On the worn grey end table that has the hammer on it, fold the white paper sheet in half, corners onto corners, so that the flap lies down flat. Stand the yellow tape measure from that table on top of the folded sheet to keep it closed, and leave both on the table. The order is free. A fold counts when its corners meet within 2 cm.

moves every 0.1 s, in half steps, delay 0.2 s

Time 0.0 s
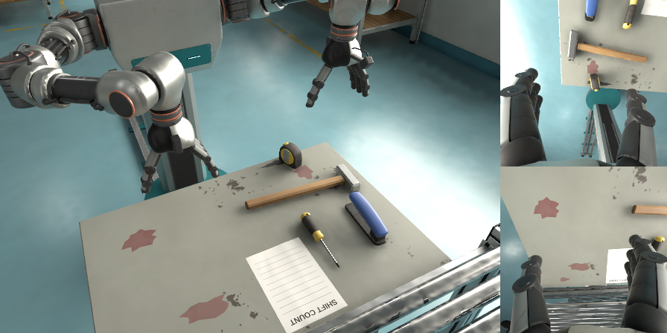C540 R456637407500600500591500542126t500425645i523574647m500574647r477574647e378590435 L549622465500600500409500458126t500576645i523426647m500426647r477426647e568576545

hold
B503500506
B511500520
B521500537
B529499551
B532497558
B531496557
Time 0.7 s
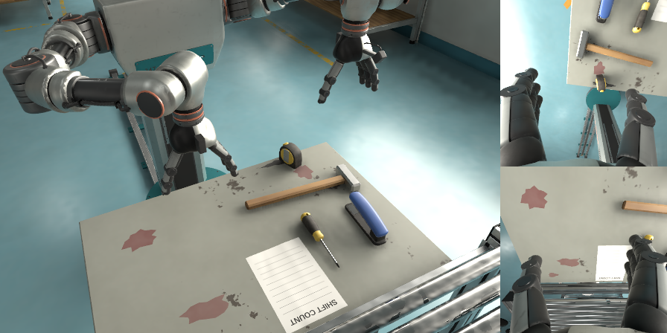C540 R471636405500600500587500549126t500425645i523574647m500574647r477574647e388590428 L559622470500600500413500451126t500576645i523426647m500426647r477426647e571576550

B526496549
B518497535
B509498516
hold
hold
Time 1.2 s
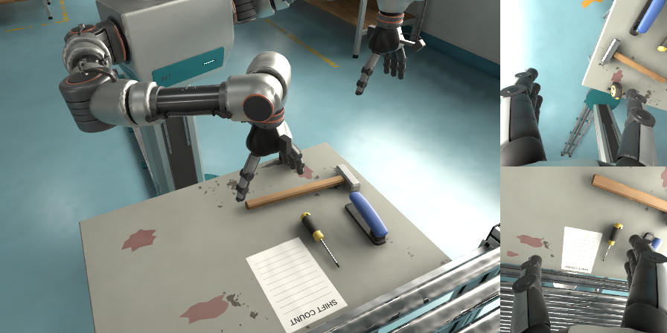C540 R505637403499600500577500564126t500425645i523574647m500574647r477574647e422590411 L581623483500600500423500436126t500576645i523426647m500426647r477426647e578576565

hold
hold
hold
hold
hold
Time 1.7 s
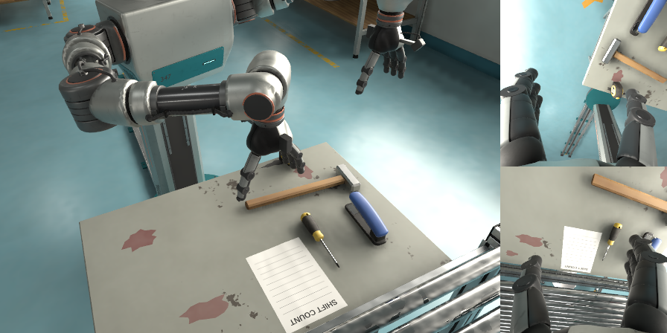C540 R504637403500600500577500564126t500425645i523574647m500574647r477574647e422590410 L580623483500600500423500436126t500576645i523426647m500426647r477426647e578576565

hold
hold
R504514493500504500500t500501500i500499500m500499500r500499500 L489510488496500505500t500498500i500502500m500502500r500502500
R507530483500506500500t500505500i500495500m500495500r500495500 L473522473490500512500t500493500i500507500m500507500r500507500
R513554471500512500500 L454540452483498520500t500488500i500512500m500512500r500512500
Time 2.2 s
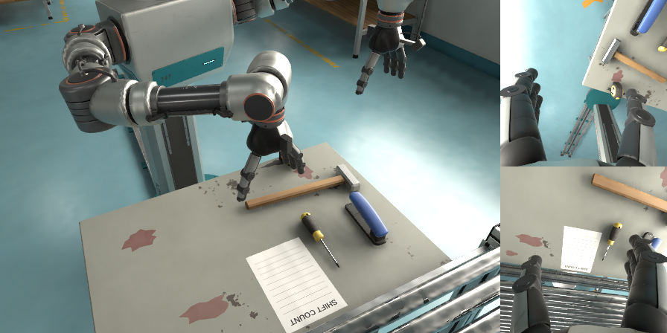C540 R504637403500600500577500564126t500425645i523574647m500574647r477574647e422590410 L580623482499600500423499436126t500576645i523426647m500426647r477426647e578576565

R518574462500516500500t500504500i500496500m500496500r500496500 L440552436477498526500t500489500i500511500m500511500r500511500
R521582458500518500500t500503500i500497500m500497500r500497500 L432560429474498530500t500491500i500511500m500511500r500511500
R522584457500518500500t500503501i500499500m500499500r500499500 L429562426473496532500t500493500i500511500m500511500r500511500
R521582458498518499500t500513503i500494501m500494501r500494501 L428560428473496532500t500494500i500511500m500511500r500511500
R521578460498518499500t500501500i500501500m500501500r500501500 L431558431474498530500t500494500i500511500m500511500r500511500e500560481
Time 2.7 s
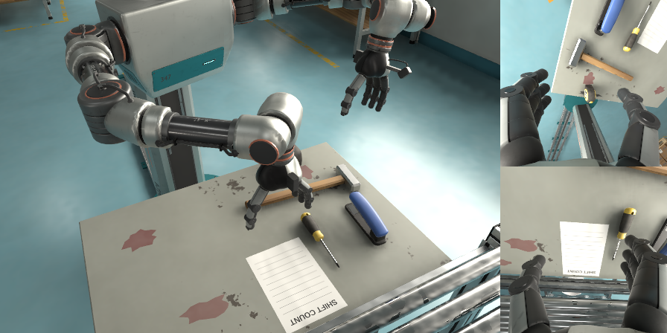C540 R509655394499600501585500552118t500431645i523567647m500567647r477567647e427598412 L564636466478596482427472438102t500562646i523442647m500442647r477442647e579586560

R516560469499514497500t500508502i500496501m500496501r500496501 L446548446478498525500t500493500i500511500m500511500r500511500
R510538480499508497500t500496498i500501499m500501499r500501499 L463534463482498517500t500492499i500511500m500511500r500511500
R505518491498504499500t500502500i500498500m500498500r500498500 L479516481t500491499i500511500m500511500r500511500
Rt500509501i500495501m500495501r500495501 Lt500490500i500512500m500512500r500512500
Rt500496498i500502499m500502499r500502499 Lt500490500i500512500m500512500r500512500
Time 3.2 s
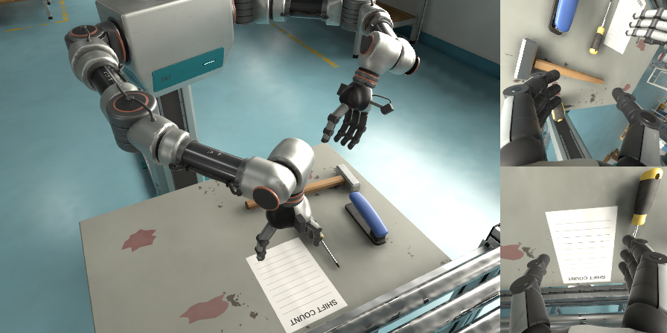C540 R513671385500600501591500542110t500436647i523564647m500564647r477564647e436607417 L549648451459584464437446444076t500553645i523459647m500459647r477459647e579601555

Ri500503499m500503499r500503499 Lt500490500i500511500m500511500r500511500
Lt500490500i500506500m500506500r500506500
Rt500496499 Lt500489500i500504500m500504500r500504500
Lt500488500
Lt500498499i500502499m500502499r500502499
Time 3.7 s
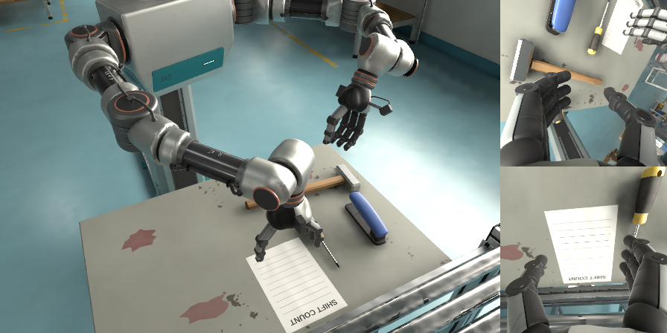C540 R513671385500600500591500541115t500433645i523566647m500566647r477566647e437607417 L549648451459584464437445444049t500539645i523473647m500473647r477473647e579602555

R501510498 Lt500490497i500506498m500506498r500506498
R501526498 L500502500499500502500t500496500i500500499m500500499r500500499
R503546499 L499502497t500496500i500499500m500499500r500499500
R503560497 L497502497t500497500i500500501m500500501r500500501
R503558497 L497504497499500502500t500500501i500499501m500499501r500499501
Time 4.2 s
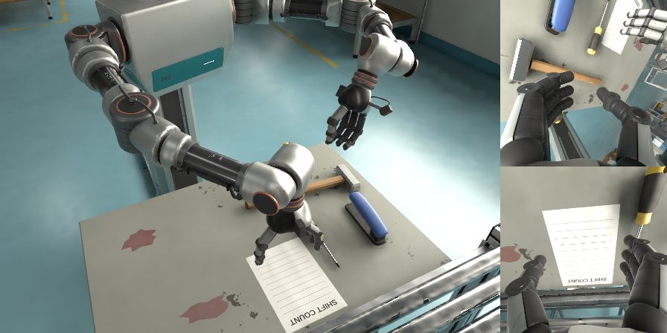C540 R513675385500600500591500541116t500432645i523566647m500566647r477566647e437609417 L549648451459583463438445445035t500529644i523477646m500477646r477477646e579602555

R501546498 L497504497t500497500i500501500m500501500r500501500
R500532500 L497502495497498501500t500499500i500499500m500499500r500499500
R499524502 L495502494
R498516499498498499500 L497504497497500501500
R496508501498496499500 L497504497i500499500m500499500r500499500
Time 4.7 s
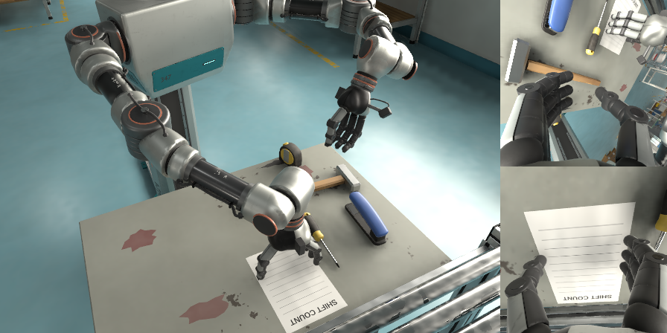C540 R514687385500600501591500541116t500432645i523566647m500566647r477566647e440616420 L548649449458582462439443445033t500527645i523476646m500476646r477476646e579603555

R484506504500486500500 L497502497499500502500
R473506506502474501500 L497502495499500502500
R464506508500468500500 L497504495
R460506508500466500500 L495504494499500502500
R460506508502464501500 L497504495
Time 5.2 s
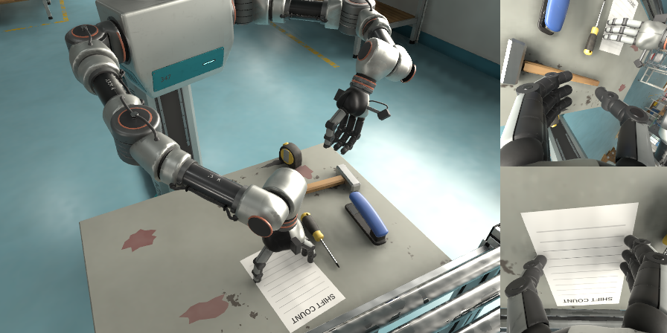C540 R510688386500600500584500554116t500432645i523566646m500566646r477566646e435616417 L547649449457581461439442446034t500527645i523475646m500475646r477475646e579604554

R462506509501464503500m500499500 L497504495497500501500
R459504510501464503500i500499500 L497504497
R459504510502464501500 L497504497499500502500
R460504508500464500500i500499501 L497502495499500502500
R460504508500464500500 L497502495
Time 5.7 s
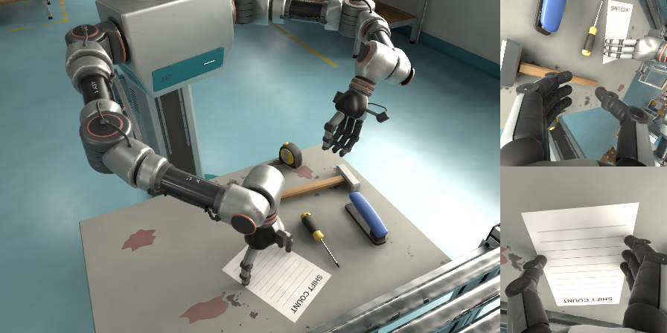C540 R499688388500600500562500579116t500432645i523566646m500566646r477566646e422616411 L546650448456580460440440446034t500527645i523475646m500475646r477475646e578606554

R462504509502464501500 L497504495497500501500
R462504509501464503500 L495504494
R462504509499464502500i500498500 L497504497499500502500
R460504508500464500500 L497504497499500502500
R459504510500464500500 L497504495
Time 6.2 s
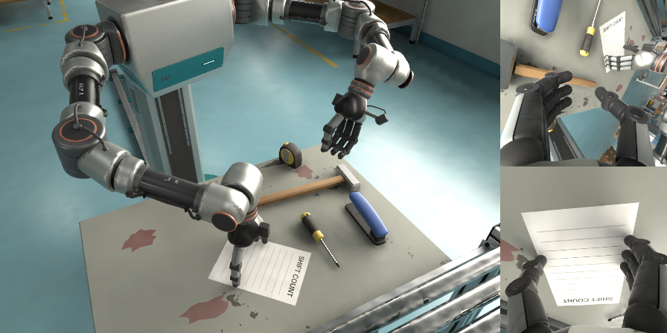C540 R489688391500600500532500595116t500433645i523567647m500566646r477566646e410615407 L545651446455579459441439447034t500527645i523475646m500475646r477475646e578607553

R461504511499464502500 L495504494497500501500
R462504509501464503500
R462504509502464501500 L497504497499498502500
R459504510500464500500m500501500 L495504494
R459504510499464502500 L495504494499500502500
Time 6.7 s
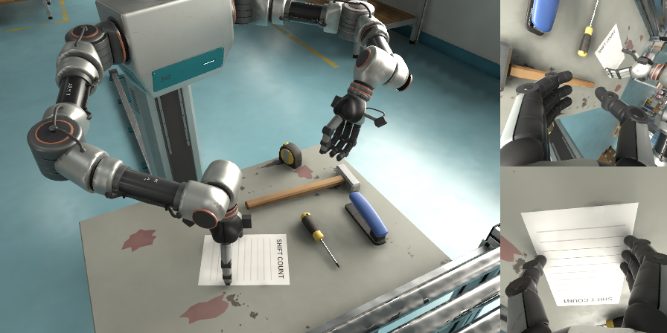C540 R479688393500600500498500600116t500432645i523566646m500566646r477566646e399615405 L545652446454578458442437448034t500527645i523475646m500475646r477475646e578608553

R462504509499464502500
R462504509500464500500 L499502497497500501500
R466504508500470500500i500498501 L497502497
R475504507500476500500 L497502497
R484504504500486500500 L499502497
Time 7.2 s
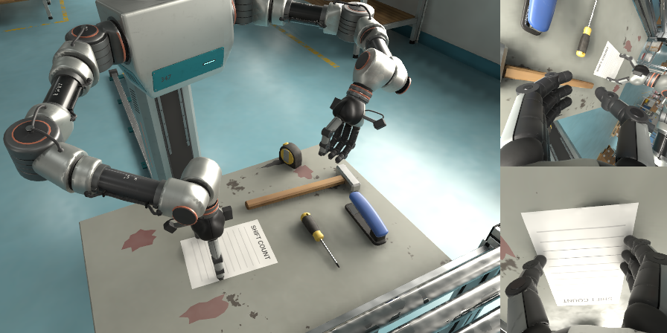C540 R468688396500600500466500594116t500432645i523566646m500566646r477566646e388614404 L544653445453577457443436448034t500527645i523475646m500475646r477475646e578609553

hold
hold
hold
R502504501500498500500 B500500499
R506504502 B500500497
R511504504500498500500 B500500494
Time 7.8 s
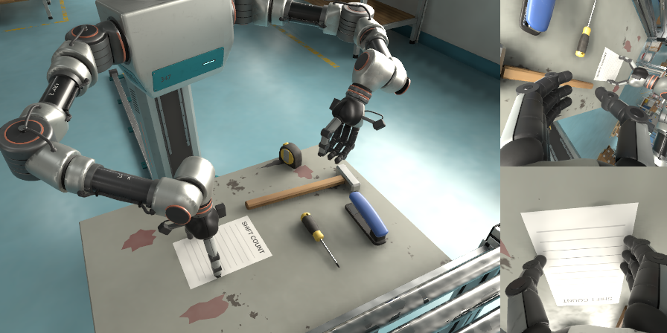C540 R466688397500600500458500591117t500432645i523566647m500566646r477566646e385613404 L543653444453577457443436448034t500527645i523475646m500475646r477475646e578609552

R518504503500496500500i500499501 B500500492
R524504505500496500500 B500500490
R529504507500494500500 B500500487
R533504508500494500500 B500500485
R537504509500492500500i500499500 B500500483
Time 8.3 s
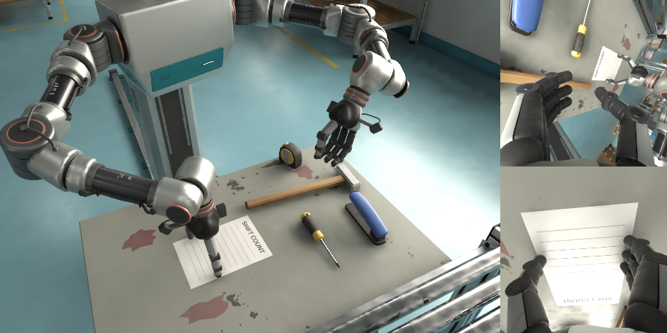C540 R466688397500600500458500591117t500432645i523566647m500566646r477566646e385614405 L540653441452577458442436450034t500527645i523475646m500475646r477475646e578609549

R541504510498492499500e540494500 B500500481
R545504512498492499500e544498501 B500500480
R546504512500490500500e543506503 B500500479
R548504513501490498500e547504502 B500500478
R550504513501492498500 B500500477
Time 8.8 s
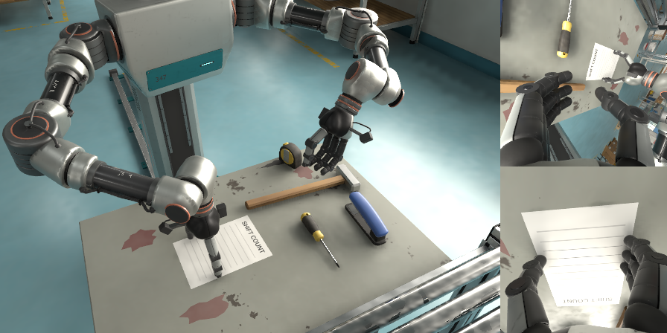C540 R466688397499600500457500590117t500432645i523566647m500566646r477567646e386614408 L532653433449577462438436454034t500527645i523475646m500475646r477475646e577609539

R550504513500492500500 B500500477
R550504513500490500500 B500500477
R550504513500490500500 B500500478
R548504513500490500500t500501500 B500500479
R546504512500492500500i500499500 B500500480
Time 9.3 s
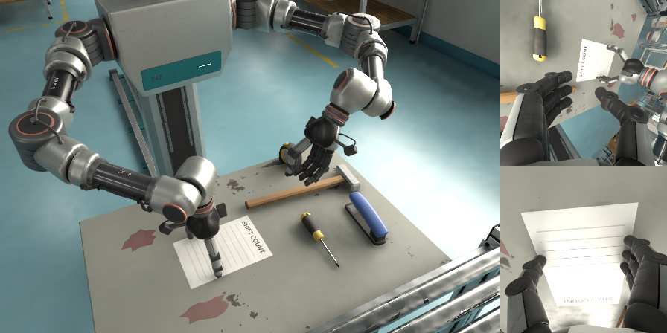C540 R466688397500600500457500591117t500432645i523566647m500566646r477567646e386614412 L521653424445577466434436460034t500527645i523475646m500475646r477475646e575609525

R543504511501492498500 B500500480
R539504510501492498500 B500500482
R535504509500494500500 B500500484
R531504509500494500500 B500500486
R525504508500494500500 B500500488
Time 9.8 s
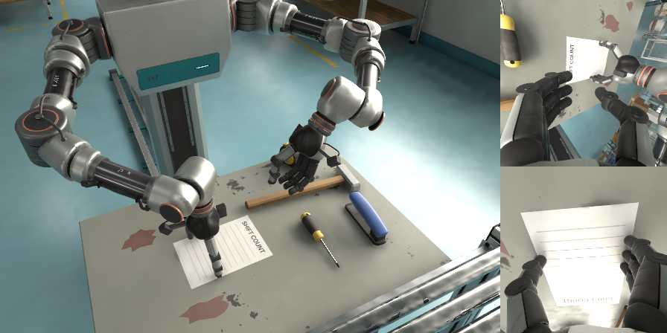C540 R466688397500600500457500590117t500432645i523566646m500566646r477567646e387615417 L511653418443577471432436465034t500527645i523475646m500475646r477475646e573609514

R520504504 B500500491
R516504503500498500500 B500500493
R510502503i500498500
Rt500501501 B500500499
hold
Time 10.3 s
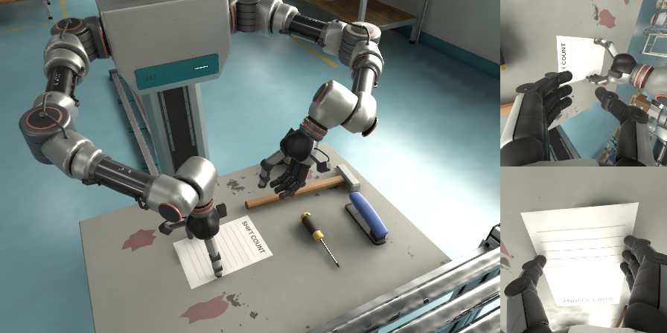C540 R466688397500600500457500591117t500432645i523566646m500566646r477567646e388616419 L506653415442577473430436468034t500527645i523475646m500475646r477475646e571609508

hold
R500500500 L500504500
Ri500500501 L498516499
R500502500t500501500i500501500 L494534498
R498502499i500501500 L490560493
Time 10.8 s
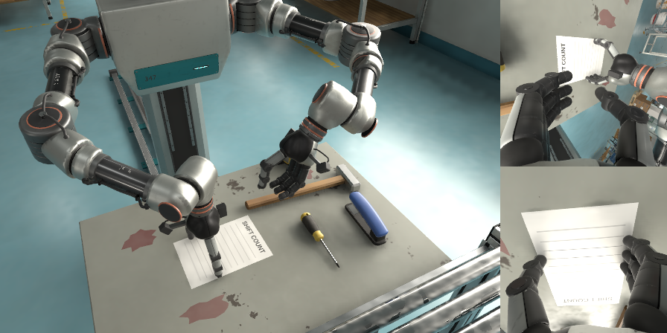C540 R466688397500600500458500591116t500432645i523565646m500566646r477566646e388615420 L506654415442577473430436468034t500527645i523475646m500475646r477475646e571609508

Rt500501500i500501500 L487578488
R498504499 L484582485
R498504499 L483578482
L485566487500500500500
R496504499i500501500 L488554490
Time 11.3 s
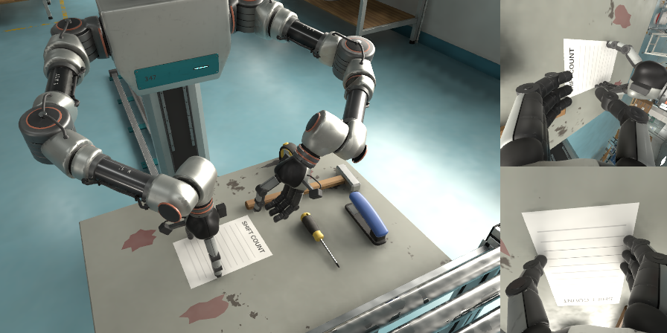C540 R466688397500600500458500591116t500433645i523566647m500566646r477566646e388615420 L502672412442577473430436468034t500527645i523475646m500475646r477475646e568618505

L494538494
L496524499
L498510499
Rt500499500
hold
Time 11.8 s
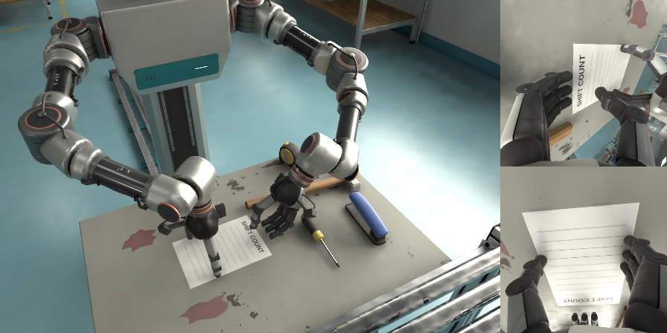C540 R466688397500600500457500591116t500433645i523566647m500566646r477566646e387615419 L500683410442577473430436468034t500527645i523475646m500475646r477475646e563626503

hold
Rt500508500i500492500m500491501r500491501
hold
Ri500492500m500492500r500492500
Rt500508500i500493500m500493500r500493500
hold
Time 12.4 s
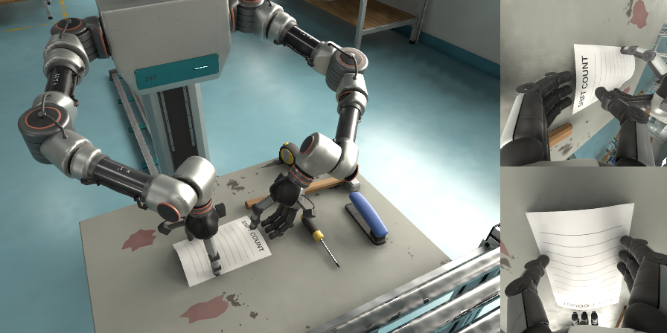C540 R466688397500600500458500591105t500438645i523560647m500560647r477561647e387615419 L500683410442577473430436468034t500527645i523475646m500475646r477475646e563626503

Rt500505500
hold
hold
hold
hold
L496504499
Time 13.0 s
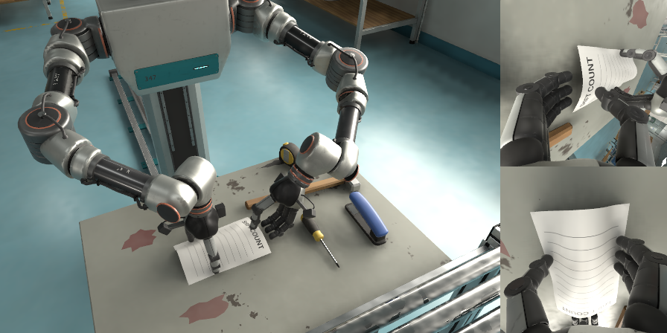C540 R466688397500600500458500591095t500443645i523555646m500556647r477556647e387615419 L500683410442577473430436468034t500527645i523475646m500475646r477475646e563626503

L489504496
L481504492
L474504490
L470504489
L473502487
L476500489
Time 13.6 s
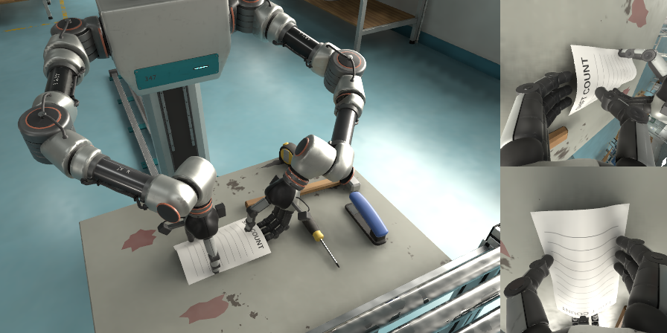C540 R466688397500600501458499591095t500443645i523555646m500556647r477556647e387616419 L496684409442577473430436468034t500527645i523475646m500475646r477475646e561626500

L484500491
hold
L499500497
hold
hold
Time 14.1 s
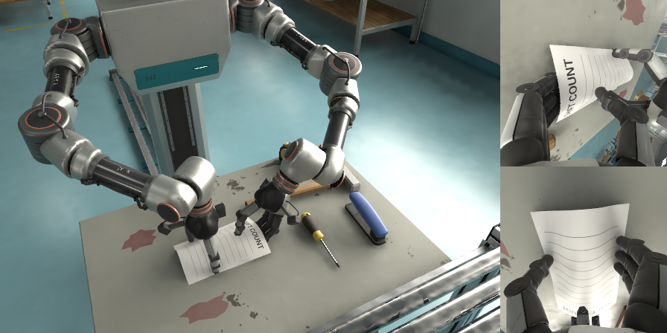C540 R466688397500600501458499591095t500443645i523555646m500556647r477556647e387616419 L491684406442577473430436468034t500527645i523475646m500475646r477475646e558626497

Rt500496500i500504500m500503500r500503500
Rt500489500i500511500m500510500r500509500
Rt500483499i500518499m500516499r500516499
Rt500481498i500521498m500517499r500517499
Rt500488499i500512499r500513499
Ri500502500m500504500r500504500
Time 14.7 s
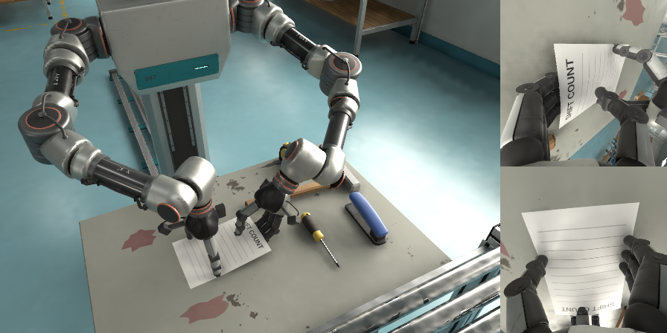C540 R466688397500600500458500591118t500432645i523569646m500568646r477568646e387616419 L491684406442577473430436468034t500527645i523475646m500475646r477475646e558626497

R500502500t500501502i500496502m500499501r500499501
Rt500504502m500498501r500497501
Rt500505502i500498501
R500500500t500505502
R500496500500502500500i500498500
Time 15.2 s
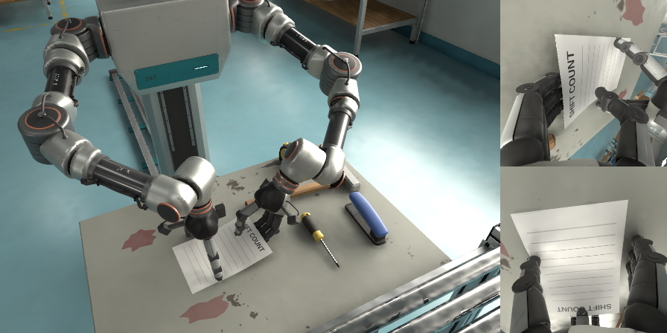C540 R466689397500600500458500591126t500423645i523575646m500575646r477575646e387616419 L491684406442577473430436468034t500527645i523475646m500475646r477475646e558626497

R496486499500506500500
R492474498500512500500t500501500
R483464488500526500500t500498499i500501500
R475460478500542500500t500497499
R471468472500552500500
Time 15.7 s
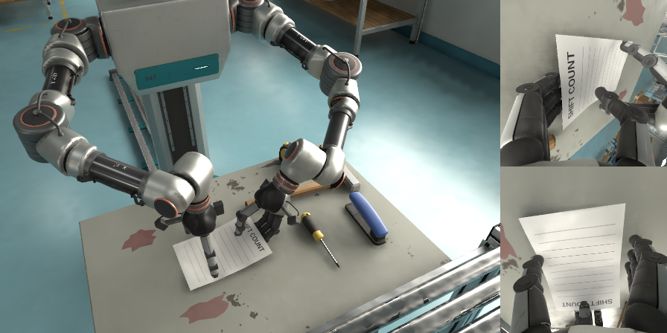C540 R464684396500600500465500594126t500427646i523573647m500575646r477574646e386614419 L491684406442577473431436468034t500527645i523475646m500475646r477475646e558626497

R465478470500554500500
R466486468500556500500
R466492468500556500500
R466496468499556502500
R466498468497558501500
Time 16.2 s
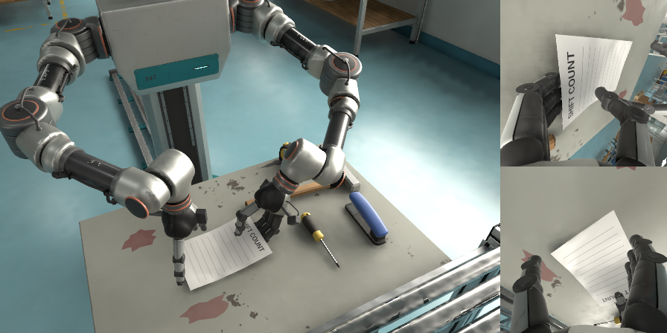C540 R456678388500600499515501599126t500424645i523574647m500575646r477574646e379610418 L491684406442577473430436468034t500527645i523475646m500475646r477475646e558626497

R466502468497556501500
R466508468500556500500
R466512468500556500500
R466516468499554502500
R469524472499550502500
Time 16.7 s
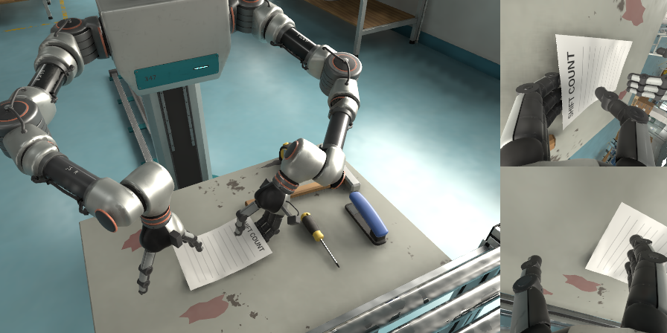C540 R446678379499600499564501576126t500424645i523574647m500575646r477574646e374610418 L491684406442577473430436468034t500527645i523475646m500475646r477475646e558626497

R474528477497544501500
R480524483498532499500
R487518488500520500500
R494512494500510500500
hold
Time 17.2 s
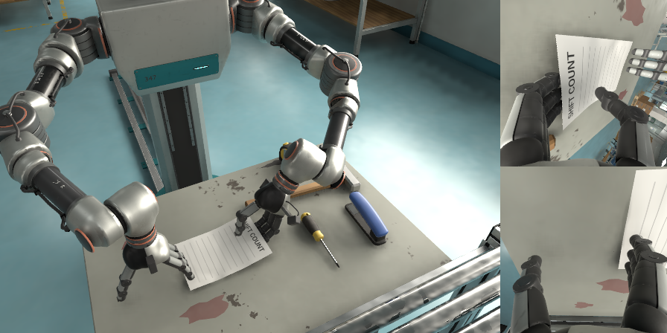C540 R439684372498600499589502545126t500424645i523574647m500575646r477574646e372613418 L491684406442577473430436468034t500527645i523475646m500475646r477475646e558626497

hold
hold
R503500497 Lt500506500i500494500m500494500r500494500
R504504493 L500498500t500509500i500491500m500491500r500491500
R507508490500498500500 L500496500
R507508490 L500496500
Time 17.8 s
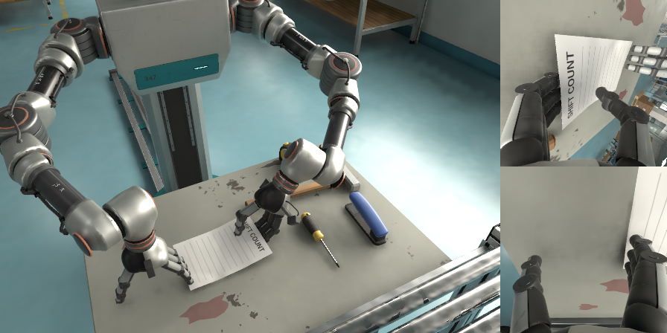C540 R439685372498600499590502543126t500424645i523574647m500575646r477574646e372614418 L491684406442577473430436468039t500529645i523472646m500472646r477472646e558626497

R507510492500498500500 L500494500
R504512495 L498488499
R501510498 L493474496500498500500e502480494
R500508500 L486462490500496500500e500472492
R500508500 L481454488e496470486
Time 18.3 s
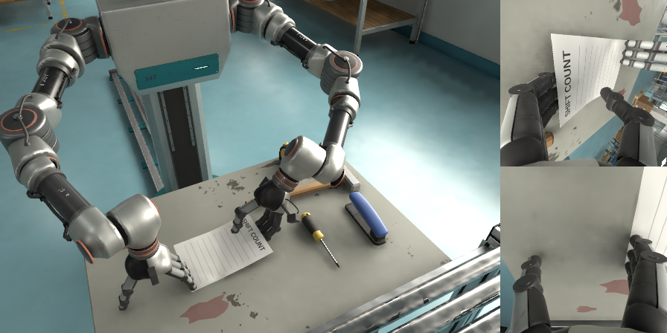C540 R440688369498600499590502544126t500424645i523574647m500575646r477574646e376615418 L490681406442577473431436467052t500535644i523466646m500466646r477466646e558625497

Rm500499500 L478450485
Ri500499500 L474450484
L468454482
L460460479
Rm500498501r500499500 L454468480
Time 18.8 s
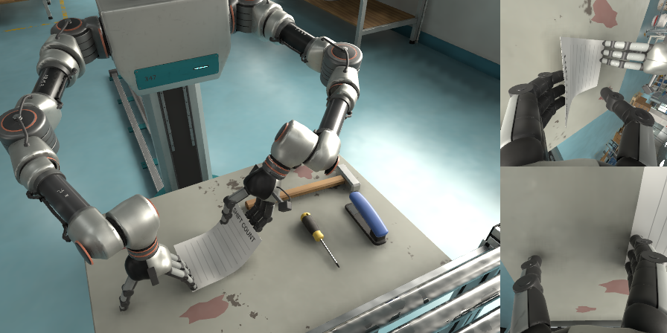C540 R441688369499600500590501544126t500424645i523574646m500575646r477575646e376616419 L484668402442577472431436466052t500535644i523466646m500466646r477466646e557618493

L450476478
Rr500499501 L448486480
L446494477
L447504475
Ri500499501m500498501r500498501 L451514476
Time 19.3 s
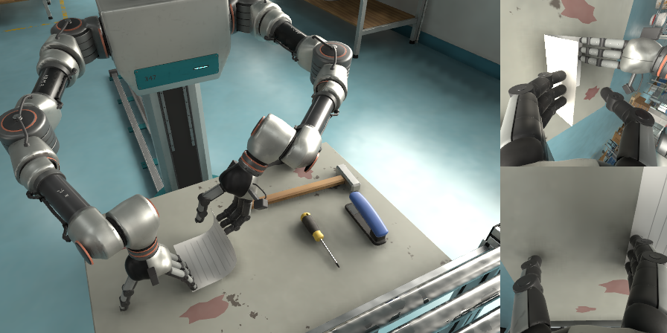C540 R441688369499600500590501544126t500424645i523574646m500575646r477575646e376616419 L471661397442577472431436466052t500535644i523466646m500466646r477466646e548613485

L457524478
L467536484
R498506499499500504500 L478544489
Rm500498501r500498500 L489546495
L495546496
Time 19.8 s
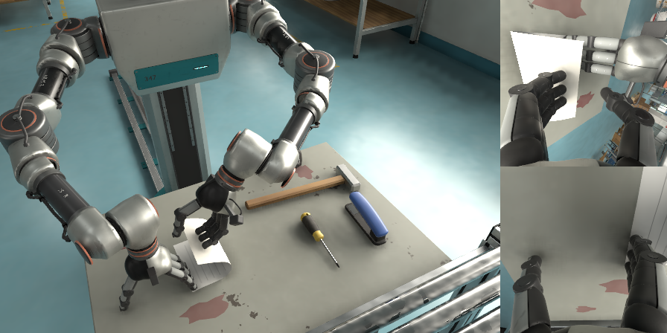C540 R441688369499600499590501544126t500424645i523574647m500574646r477574647e376616419 L459668391442577472431436466052t500535644i523466646m500466646r477466646e536616478

Ri500498500m500497501 L495544496
L493540496
L491532495
L491526495
L491520495
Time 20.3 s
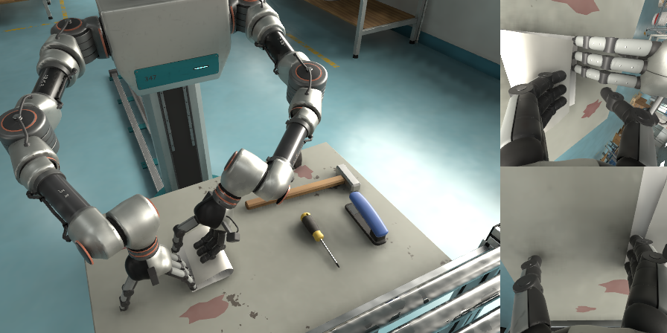C540 R441688369499600499590501544126t500424645i523574646m500574647r477574646e376616419 L457679390442577472431436467052t500535644i523466646m500466646r477466646e532623478

L493516496
Rr500499501 L495512496
L499510497
Ri500499501
L500504500
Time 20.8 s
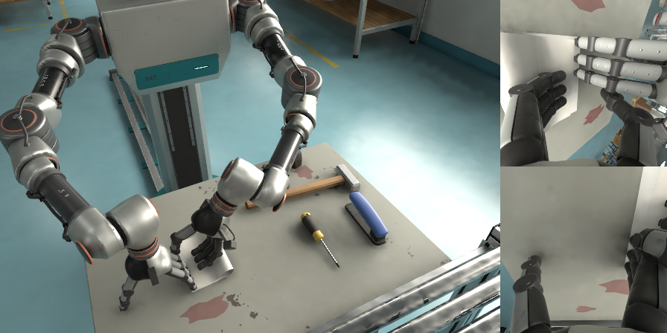C540 R441688369499600499590501544126t500424645i523574646m500574646r477574646e376616419 L455683389442577472431436467052t500535644i523466646m500466646r477466646e529626477

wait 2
R498504499
R498498499
R496490499 Li500499501m500499501r500499501
R496482499m500499501
R500482500i500501500m500501500r500501500 L499502497
R502490501 L499502497500498500500
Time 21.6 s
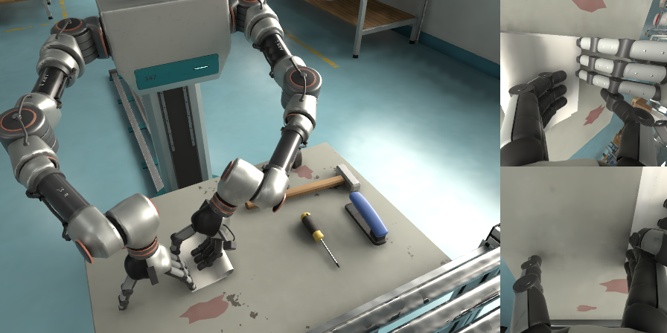C540 R440687369498600499590502544126t500424645i523573647m500572647r477573647e375615418 L455684389442577472431436466051t500535644i523467646m500467646r477467646e528626477

R502496501m500501499 L495502494499496502500
Rm500501499 L494502492499496502500
R500500500 L496502492500496500500r500498500
Ri500501499 L495502494500496500500t500501501m500498500
hold
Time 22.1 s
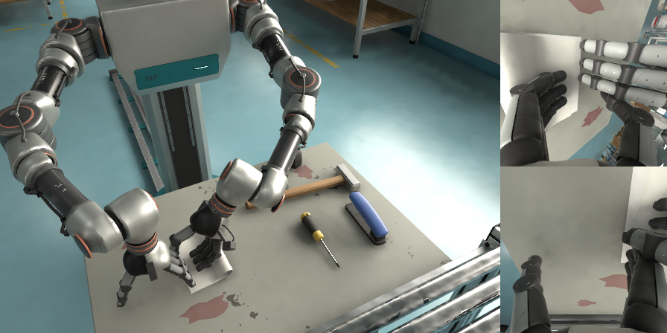C540 R440684369498600499590503544126t500424645i523573647m500573647r477574647e375614418 L455683388443576471432436465051t500535644i523466647m500466647r477466647e528626477

Ri500502498 L499502497i500499500
hold
hold
R503502499i500505498 Li500499499
R502506494500496500500i500505498 Lt500502500m500499499
R501510490 Lt500502500
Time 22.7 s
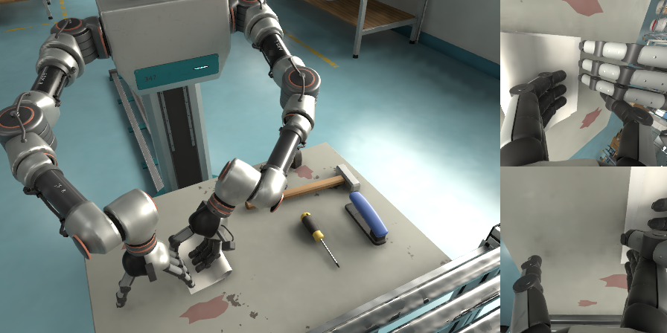C540 R440685369498600499590503543126t500424645i523572647m500574646r477574647e375614418 L454683387443576469433435464051t500535645i523466647m500466647r477466647e528626477

R500512487i500503499 Lt500502500i500501500
R499514489498498499500i500501500
R498514493i500499501 Lt500500499i500500501m500500501r500499500
R499512496i500497501 L500498500t500499500
R501510498 L500496500
